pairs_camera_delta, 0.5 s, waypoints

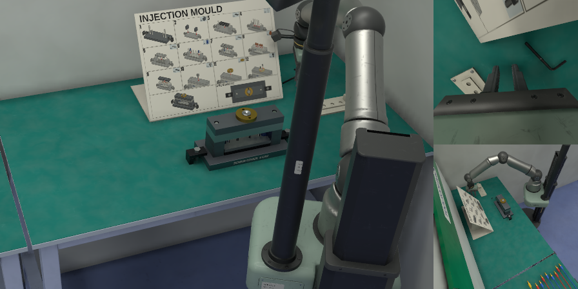R 250 -195 2142, -6 80 60, -2 -60 80, 23. Base. Camera 1173, 7 -79 -61

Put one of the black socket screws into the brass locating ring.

position x=+10 y=-4 z=+17 rotation rx=+0.6 ry=-2.4 rz=-1.9 | base forward=+0 left=+0 turn_left=+0.0
